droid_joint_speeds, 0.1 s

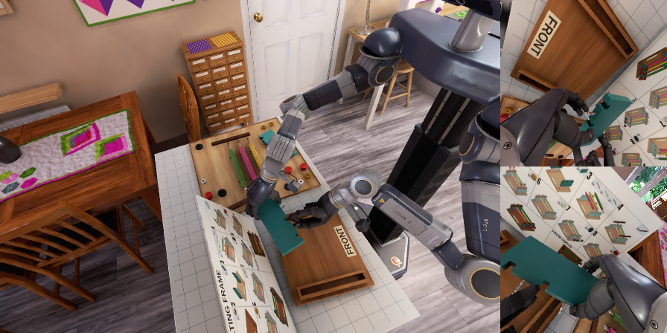R joints 5 70 -62 66 44 -86 45, 585 20 1003, -22 2 -98, 97 11 -22, 68, tips 15 5 124, 24 88 125, 6 88 125, -10 43 56, -22 42 51. L joints 47 57 -90 116 32 -74 -132, 520 94 1011, 92 -31 -22, 22 -2 97, 34, tips 15 -22 124, 24 -71 125, 6 -71 125, -10 -40 66, -22 -39 60. Torso joints 630. Base. Camera 710 421 1715, -14 -64 -76, -94 33 -10

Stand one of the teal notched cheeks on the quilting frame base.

[0.00, 0.00, 0.00, 0.00, 0.00, 0.00, 0.00, 0.44, 0.000, 0.000, 0.000, 0.000, 0.000, 0.000, 0.000, 0.000, 0.000, 0.000, 0.000, 0.000, 0.000, 0.000, 0.000, 0.03, -0.12, -0.02, -0.12, -0.07, 0.22, 0.01, 0.64, 0.000, 0.000, 0.000, 0.000, 0.000, 0.000, 0.000, 0.000, 0.000, 0.000, 0.000, 0.000, 0.000, 0.000, 0.000, 0.000, 0.000, 0.000, 0.00]
